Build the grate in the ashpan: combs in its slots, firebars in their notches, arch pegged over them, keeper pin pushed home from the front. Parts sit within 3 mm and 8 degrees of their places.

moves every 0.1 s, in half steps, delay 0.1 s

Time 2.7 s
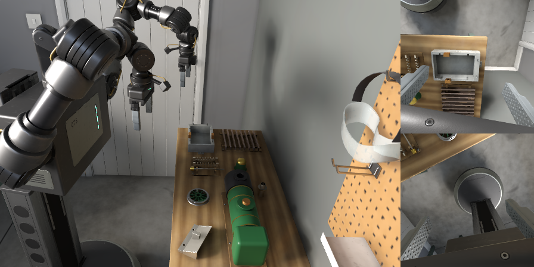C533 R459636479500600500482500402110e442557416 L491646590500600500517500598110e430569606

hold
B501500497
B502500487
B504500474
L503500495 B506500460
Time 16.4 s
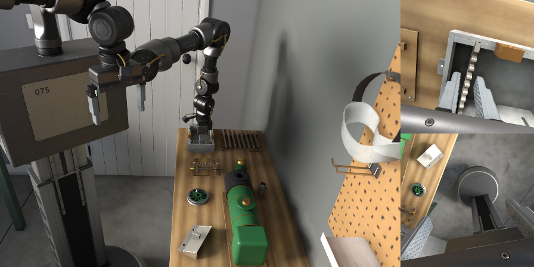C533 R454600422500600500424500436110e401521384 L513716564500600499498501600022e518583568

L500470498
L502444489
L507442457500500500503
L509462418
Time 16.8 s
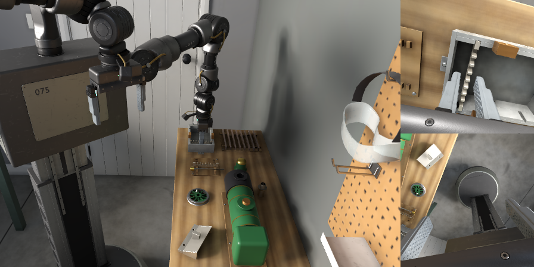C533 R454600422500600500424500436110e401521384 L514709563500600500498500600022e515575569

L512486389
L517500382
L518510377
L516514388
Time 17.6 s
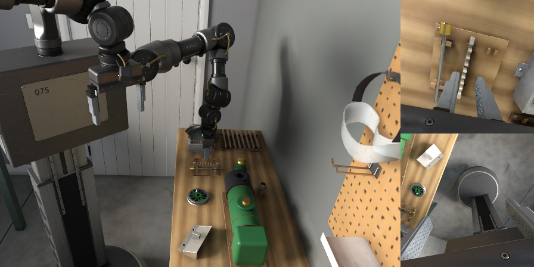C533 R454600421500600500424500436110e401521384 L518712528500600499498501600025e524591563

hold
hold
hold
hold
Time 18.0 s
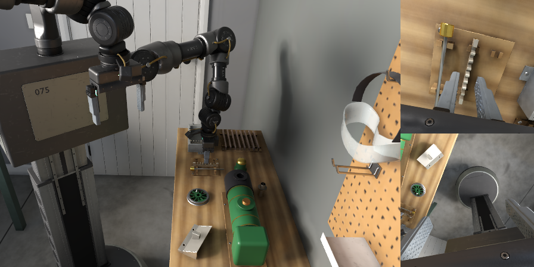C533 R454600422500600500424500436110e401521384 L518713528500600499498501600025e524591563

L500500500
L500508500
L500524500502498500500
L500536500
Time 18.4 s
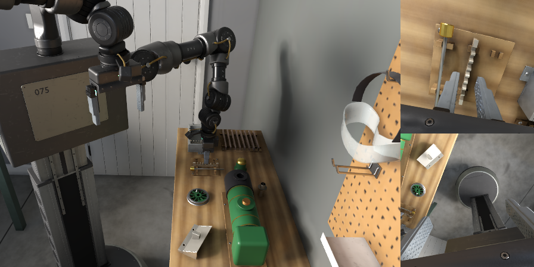C533 R454600422500600500424500436110e401521384 L518715528500600500498500600025e525592563

L502538500
L500528500
hold
L498504500
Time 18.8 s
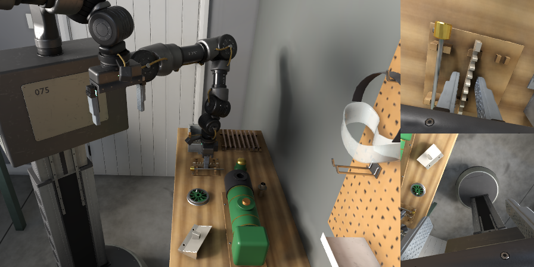C533 R454600422500600500424500436110e401521384 L518721528500600500498500600025e526597561

hold
L500500500500500500475
hold
hold
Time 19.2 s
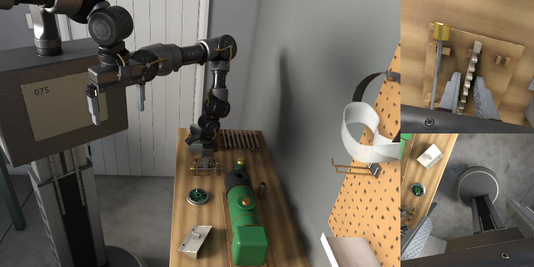C533 R454600422500600500424500436110e401521384 L518721528500600500498500600006e526598561

hold
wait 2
L500484500
L500458500
L499430504
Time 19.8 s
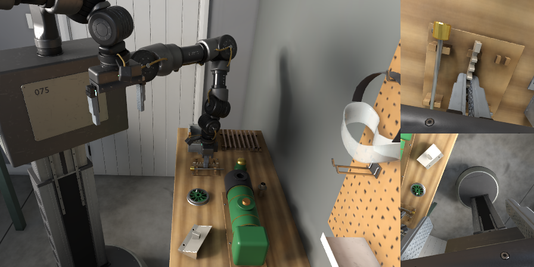C533 R454600422500600500424500436110e401521384 L518719528500600500498500600006e525595562

L497410513
L494416538e459412527
L493446571
L491478600
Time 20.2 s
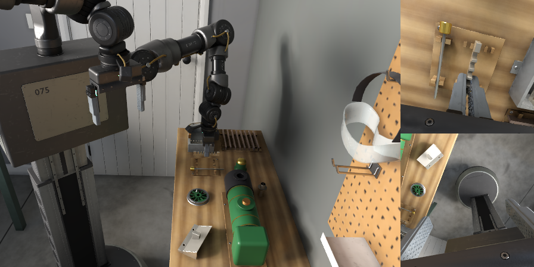C533 R454600421500600500424500436110e401521384 L518704532501600501498499600006e518579567

L490494613
L492498612
L491498610
L490498613
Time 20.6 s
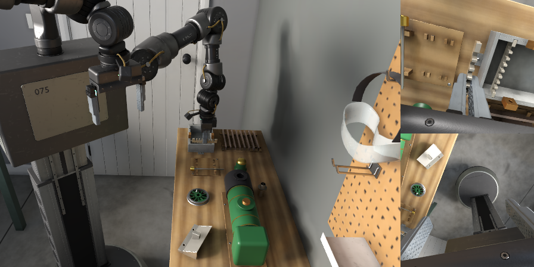C533 R454600422500600500424500436110e401521384 L516702554500600500498500600006e513571569

L488498613
L488500611
L490500613e485504514
L492502602
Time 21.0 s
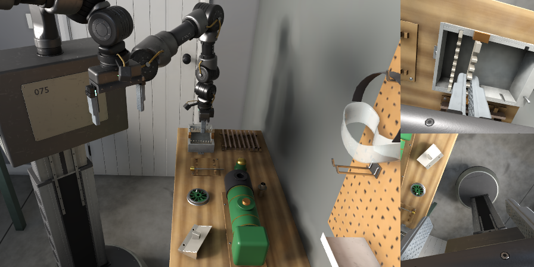C533 R454600422500600500424500436110e401521384 L514702576500600500498500600006e510570571

L492508586
L494520559
L496536529
L500538508
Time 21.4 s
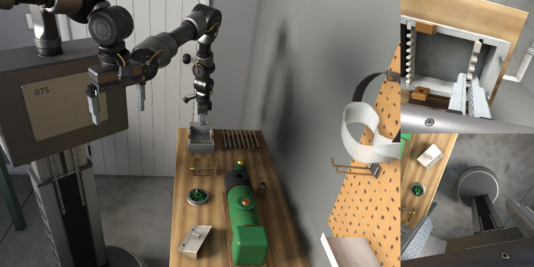C533 R454600422500600500424500436110e401521384 L513705591500600500498500600006e510575573

hold
L500506500
hold
hold
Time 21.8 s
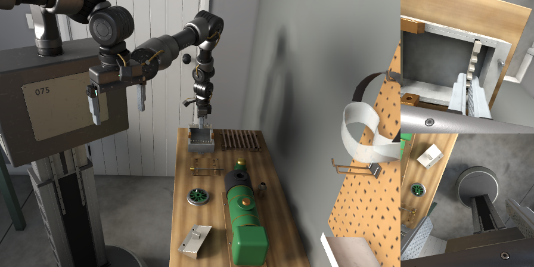C533 R454600422500600500424500436110e401521384 L513709591500600500498500600006e512579573

hold
hold
L500502500498502500500
L500506498
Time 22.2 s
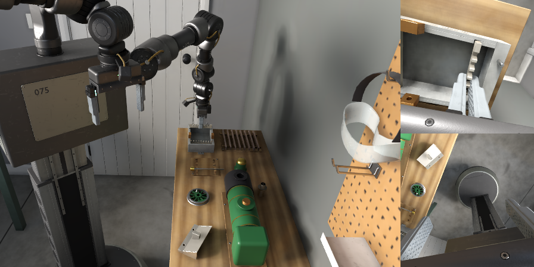C533 R454600422500600500424500436110e401521384 L513709591500600500498500600006e512579573

L500508498
L500506498
hold
L500502498
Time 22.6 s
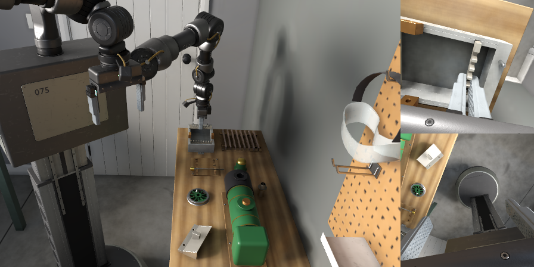C533 R454600422500600500424500436110e401521384 L513710591500600499499501600006e512580573

hold
L498500500
L498500502
L499500504
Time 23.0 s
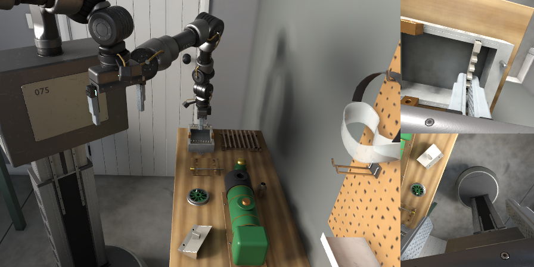C533 R454600422500600500424500436110e401521384 L513711591500600499499501600006e512580572

hold
hold
hold
L500500498
L500502498
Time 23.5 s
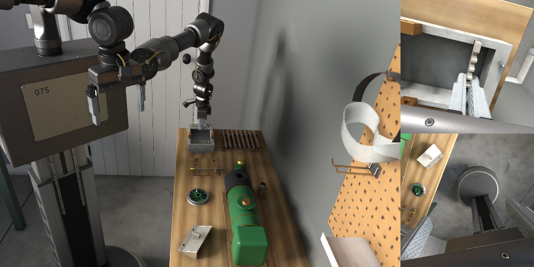C533 R454600422500600500424500436110e401521384 L513711591500600499498501600006e512581572

L500504498
hold
hold
hold
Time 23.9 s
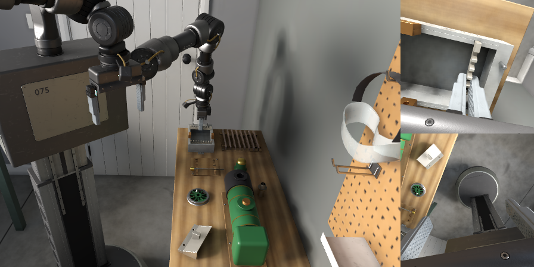C533 R454600422500600500424500436110e401521384 L513712591500600499498501600006e513581572

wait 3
L500498498
hold
hold
L500508498
L500516498
L500520498
L500518498500500500516e516522490
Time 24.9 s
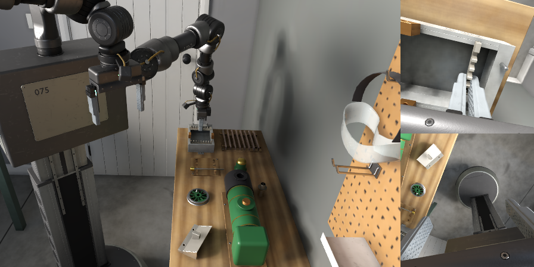C533 R454600422500600500424500436110e401521384 L513713591500600500498500600006e514584572

L500512498
hold
hold
L498494500
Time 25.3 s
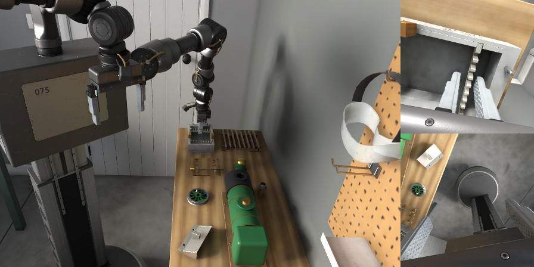C533 R454600422500600500424500436110e401521384 L513716591500600500498500600022e515586571

L498472502
L504448501500504500491
L527442500500518500500
L553456497500534498500
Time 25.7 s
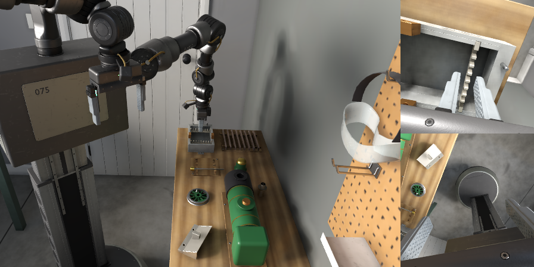C533 R454600422500600500424500436110e401521384 L513709591500600500500500600021e512578572

L583476496501552496500
L602494496503566495500
L612504496503572495500
L612504496503572493500
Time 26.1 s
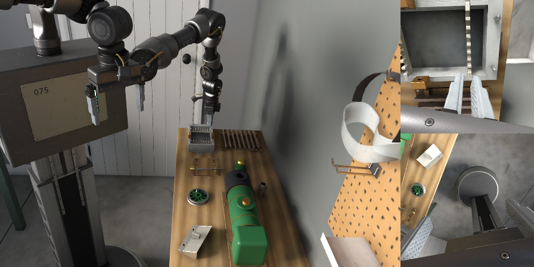C533 R454600422500600500424500436110e401521384 L530705590503600500536499593013e516577569

L610502496503570493500
L609502494505572493500
L609500494505570493500
L611502494505572495500
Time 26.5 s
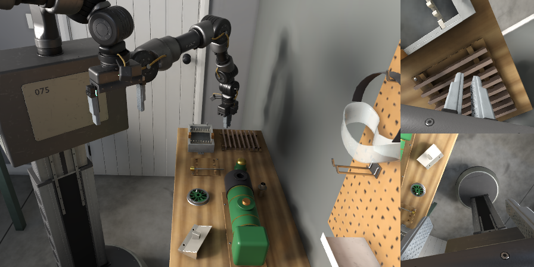C533 R454600422500600500424500436110e401521384 L551706590507600500575495566013e520583566

L612502496507572494500
L610504496507570492500
L600504497508568492500
L581510497507560494500
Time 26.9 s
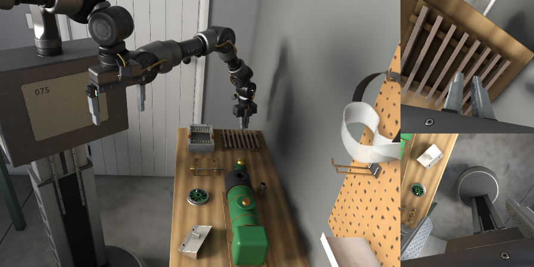C533 R454600422500600500424500436110e401521384 L573706589510599499597490524013e525593562

L553526499505538497500
L531540499
L512534499
hold
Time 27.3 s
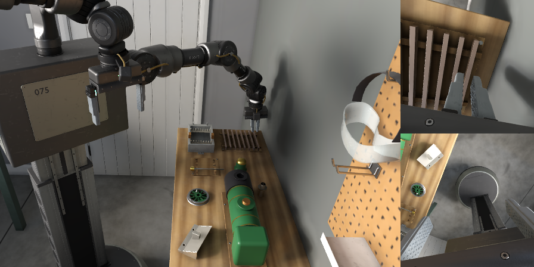C533 R454600422500600500424500436110e401521384 L582712589512599499599488502013e527605560

hold
hold
hold
hold
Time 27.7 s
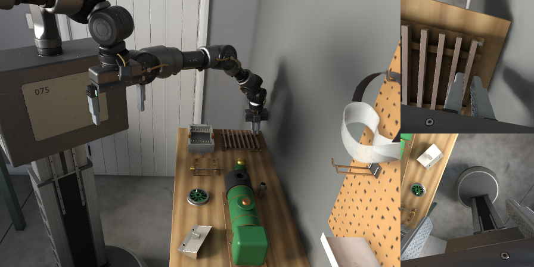C533 R454600422500600500424500436110e401521384 L583712589512599499599488502013e527605560

L500512500
L502524500
L502530500502500500500
L502526500
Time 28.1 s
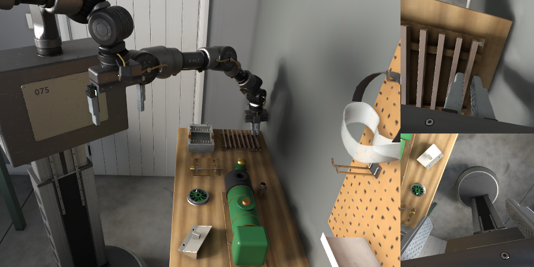C533 R454600422500600500424500436110e401521384 L583715589512599500599488502013e527610559

hold
L500506498
hold
L500500500500500500487
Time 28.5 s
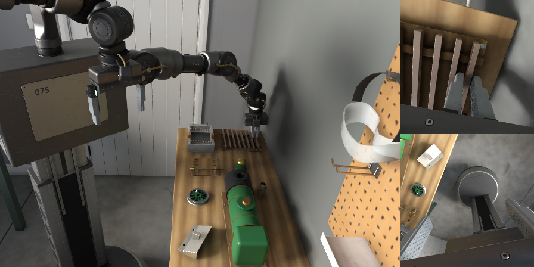C533 R454600422500600500424500436110e401521384 L583718588512599500599488502013e527612558

hold
hold
hold
hold
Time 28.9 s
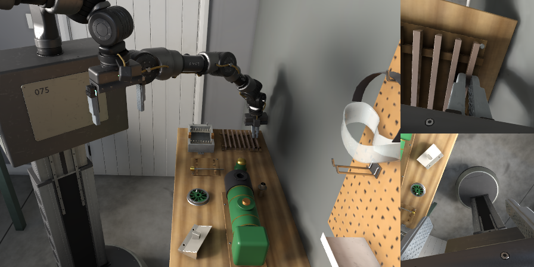C533 R454600422500600500424500436110e401521384 L583718589512599500599488502007e527612558

hold
L498482500
L498456500
L492424500
L477406497
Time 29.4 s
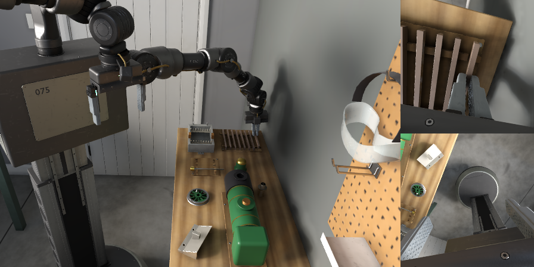C533 R454600422500600500424500436110e401521384 L583712589512599501599488502006e527604560

L450414495
L417448494498500498500
L392482491496500501500
L382496493496500501500
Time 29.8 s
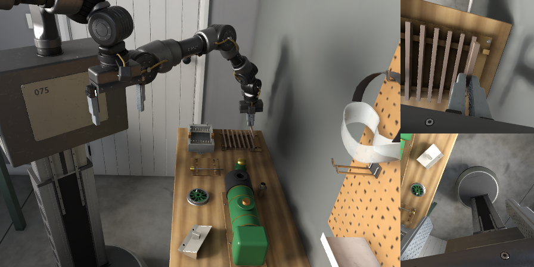C533 R454600421500600500424500436110e401521384 L569700588513599500599487502006e523583563

L381500491496500501500
L381498491496500501500e473458516
L381498491
L383498491496500501500
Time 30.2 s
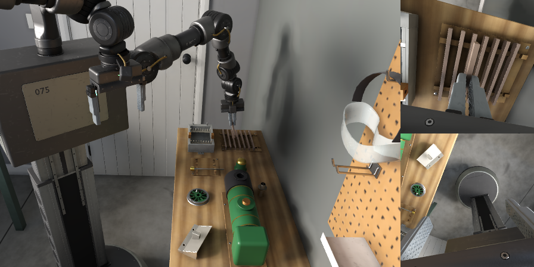C533 R454600422500600500424500436110e401521384 L546700586513599498599487502006e518573566

L383500491
L382500493
L384498493498500500500
L382498493
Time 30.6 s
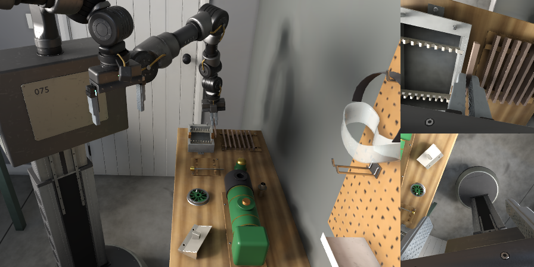C533 R454600422500600500424500436110e401521384 L523700585513599497599487502006e515571567

L390500491496500501500
L400504491
L427516494
L458534497e522560497
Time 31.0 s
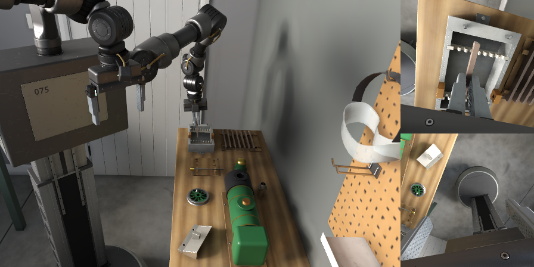C533 R454600422500600500424500436110e401521384 L504701583513599495599488502006e514575569

L485538499e525560492
L496524501e519536492
hold
hold
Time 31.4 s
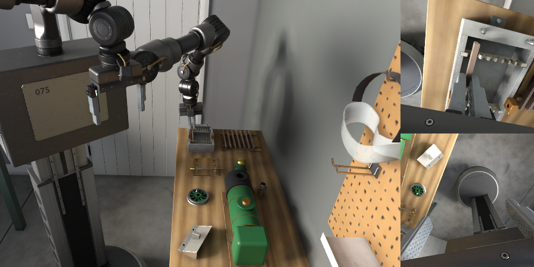C533 R454600422500600500424500436110e401521384 L502706583512599495599488502006e518583568

hold
hold
hold
hold
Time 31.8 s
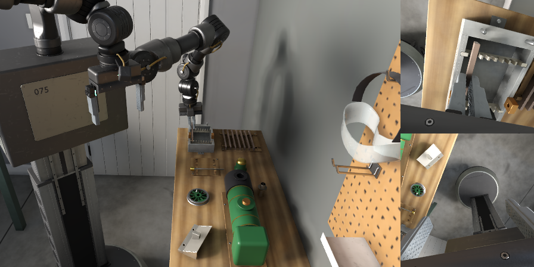C533 R454600422500600500424500436110e401521384 L502706583512599495599488502006e518583568

hold
hold
L498498500
hold
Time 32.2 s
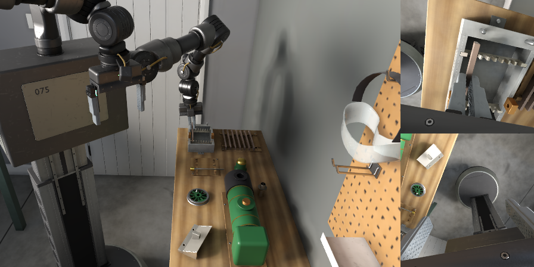C533 R454600422500600500424500436110e401521384 L502706583512599495599488502006e518583568

L500500502
hold
hold
L498506498
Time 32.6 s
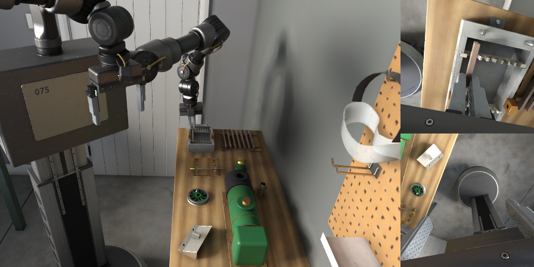C533 R454600422500600500424500436110e401521384 L502706584512599495599488502006e518583568

L498510498
L498512502500498500500e511522494
L497506507e512520491
L497506507504500499500e509514494
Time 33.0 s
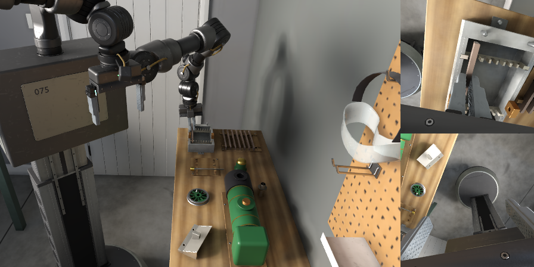C533 R454600422500600500424500436110e401521384 L502708584512599495599488503006e520587567

L498506502506500501500e507508494
L500510500506500501500
L500512498504500501500
hold
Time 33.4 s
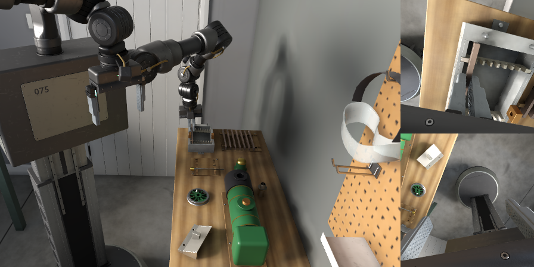C533 R454600421500600500424500436110e401521384 L502710584512599499599488502006e521588566

L500504498502500500500
hold
hold
hold
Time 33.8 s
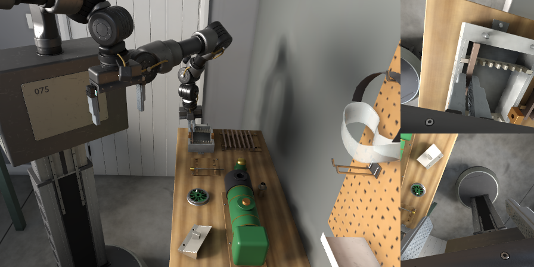C533 R454600422500600500424500436110e401521384 L502711584512599500599488502006e521588566

L498500498498500500510
L498500498498500500507
L498500500500500500500
L496502499
L506490501e503490495
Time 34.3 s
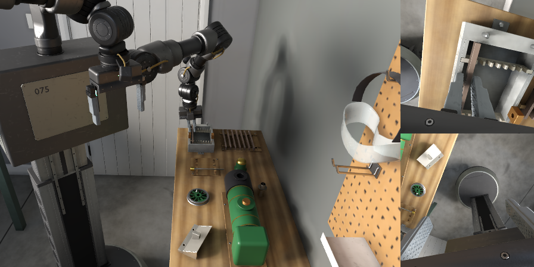C533 R454600422500600500424500436110e401521384 L502711584512599500599488502013e521588566

L519470502e502464491
L548464504500500502500e501444487
L583476504499500504500
L610492505
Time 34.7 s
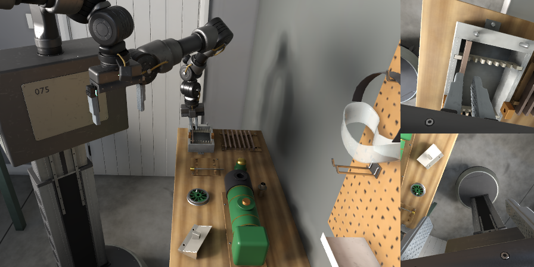C533 R454600422500600500424500436110e401521384 L508706584511599500599489502013e521580564

L623500508501500504500
L623502508501500504500
L621502508501500504500
L621500508501500504500
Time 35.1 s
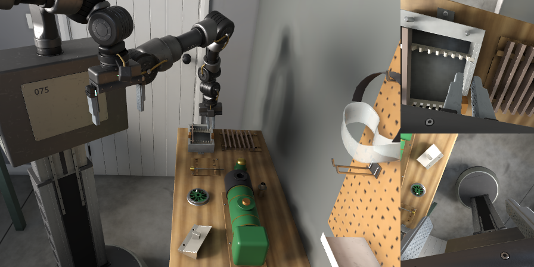C533 R454600422500600500424500436110e401521384 L531706586508600500600492502013e522577563

L621500508501500504500
L620502506501500504500
L620502506501502504500
L620504506501502504500
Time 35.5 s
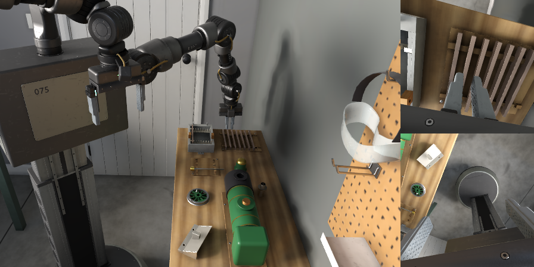C533 R454600422500600500424500436110e401521384 L554706587505600500600495502013e524584562

L619506509501502504500
L598518507501500504500
L562536505
L529540504
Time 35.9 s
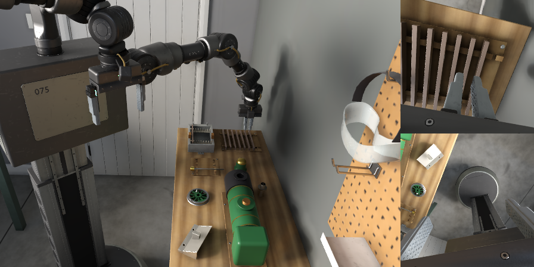C533 R454600422500600500424500436110e401521384 L575708588502600500600498502013e527602560

hold
L502504502
hold
hold
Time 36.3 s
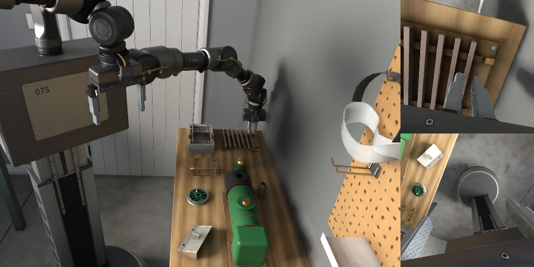C533 R454600422500600500424500436110e401521384 L577713589502600500600498502013e527607559

L500520498
L500540498
L497538497
hold
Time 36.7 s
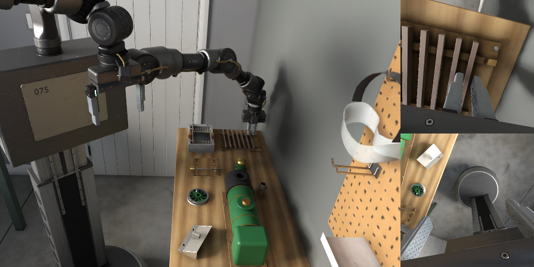C533 R454600422500600500424500436110e401521384 L577717588502600500600498502013e527613558

hold
hold
L500498498500500500487
L500500500
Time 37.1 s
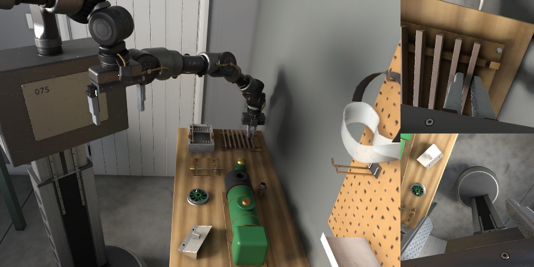C533 R454600422500600500424500436110e401521384 L577718588502600500600498502013e527613558

hold
hold
L500496500
L500472500
